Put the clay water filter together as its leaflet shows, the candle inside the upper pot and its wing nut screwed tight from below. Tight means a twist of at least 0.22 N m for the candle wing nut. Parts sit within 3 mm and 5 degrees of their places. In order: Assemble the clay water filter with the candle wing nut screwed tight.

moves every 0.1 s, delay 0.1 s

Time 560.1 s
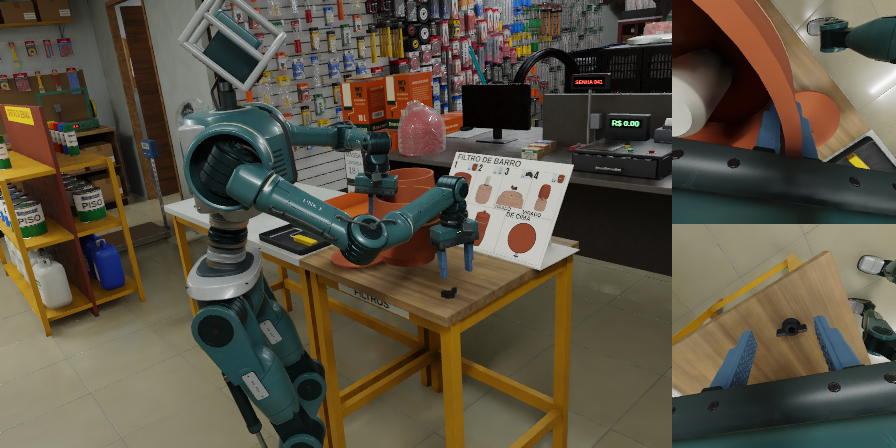C518 R558644565500600500408500461062e502596515 L512616613490599503405489531008e496567684

R494517513500501500500 L493461506e496481510
R493522516 L493461506e496477509
R493524514500501500500 L493462505e495470510
R495522510 L495462504e496469509
R497519505e498504504 L497461502e495474507
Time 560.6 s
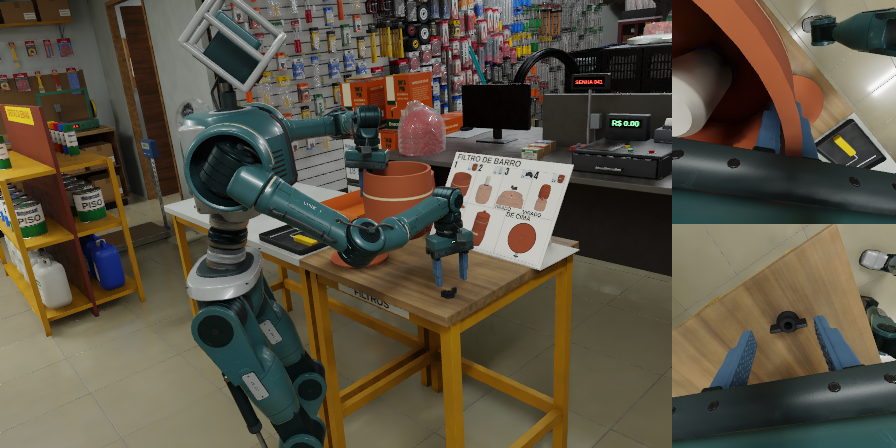C518 R555654571499600500407499462062e500599520 L507599617489599503406489531008e495555687

R498517502e497505504 L498462501e494473506
R500511499 L500464500e495470504
R499509500 L501468500e495476504
L502476499e495482504
L502483499e494484505
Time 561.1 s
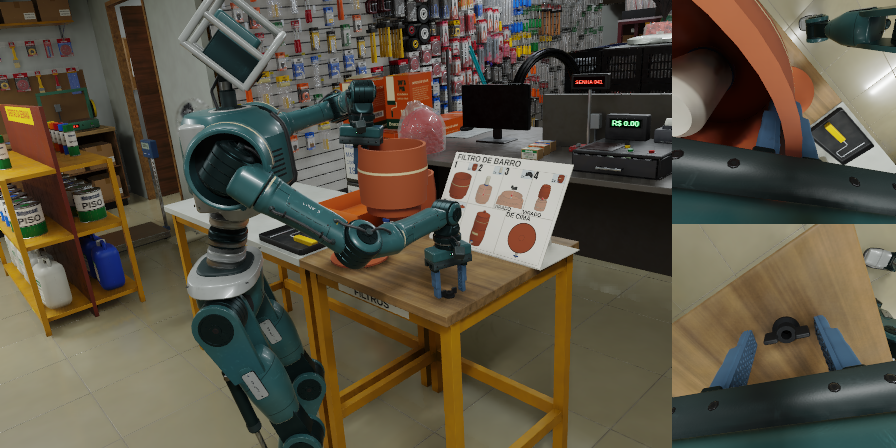C518 R554661572500600500407500462062e499601521 L506584618489599503405489531008e495544688

R500499500 Le495489504
L501492499
hold
L501494499497500493500
L501494499497500492500
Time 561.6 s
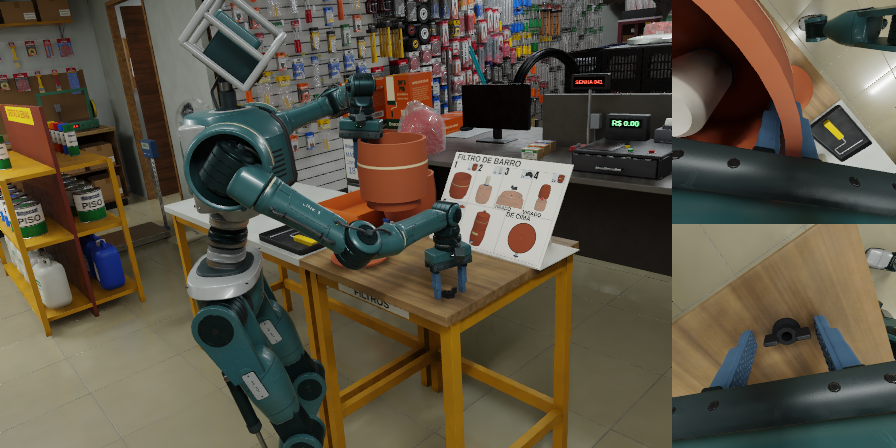C518 R554661572500600500407500462062e499601521 L506582618490599503405490531008e494542688

L501494499497500492500
hold
hold
hold
L501494499498500494500
R499499500
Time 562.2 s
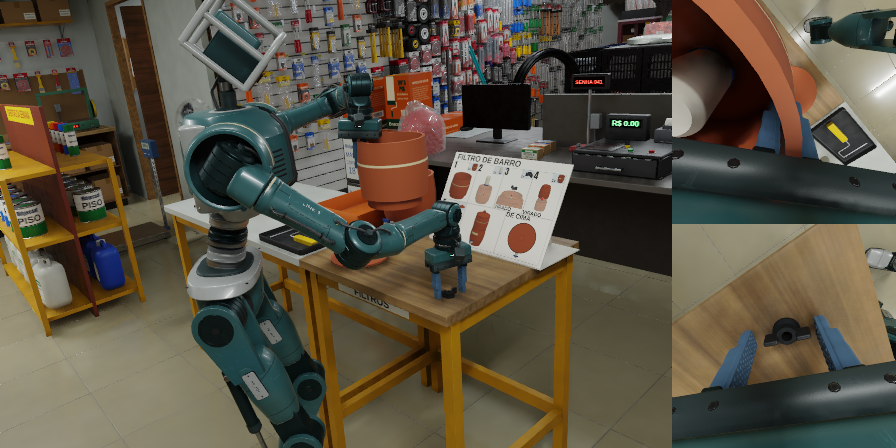C518 R554661572500600500407500462062e499601521 L507582618493600502405493531008e493542688

hold
L500494499498500494500
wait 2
L501493499
R499499500500500500460
R499499500500500500460
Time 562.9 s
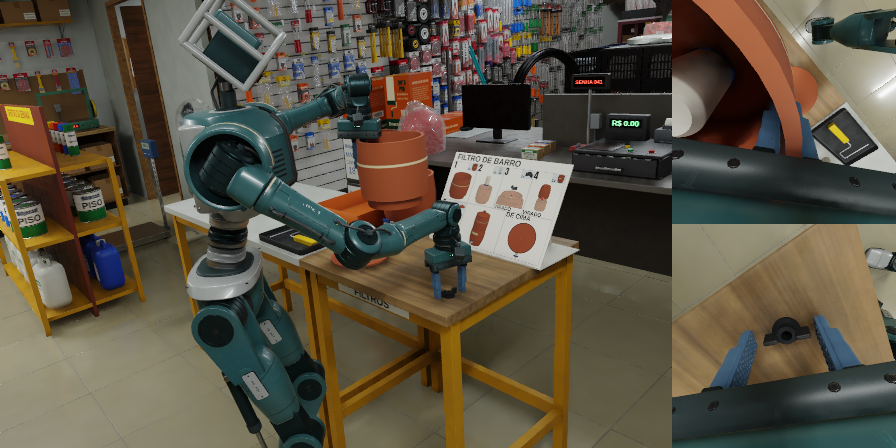C518 R554661572500600500407500462062e499601521 L506582618494600502405494531008e493542689

R499499500500500500460
R499500500500500500460
R499500500500500500460
R499500500500500500490
R499500500500500500490
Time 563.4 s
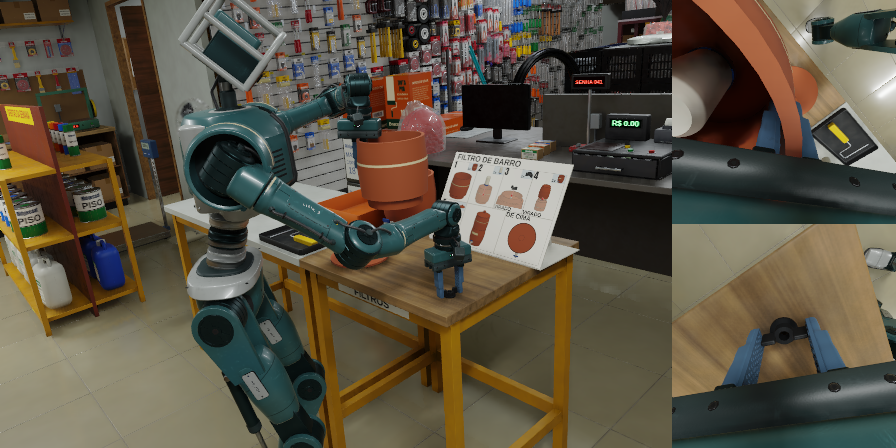C518 R554661572499600500407499462045e499601521 L506582618494600502405494531008e493542689

R499500500500500499490
hold
hold
R500500499
hold
hold
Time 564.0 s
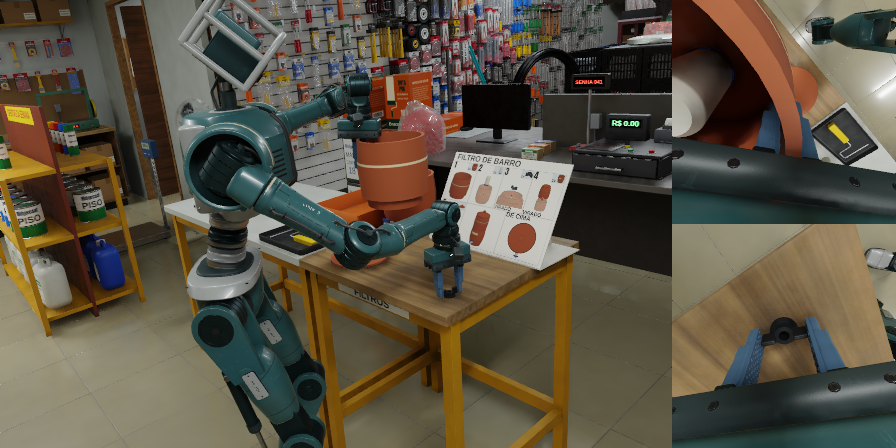C518 R554661572500600500407500462045e499601521 L506582618494600502405494531008e493542689

hold
R499494499
R499483499
R499468496
R499455490
R498453487
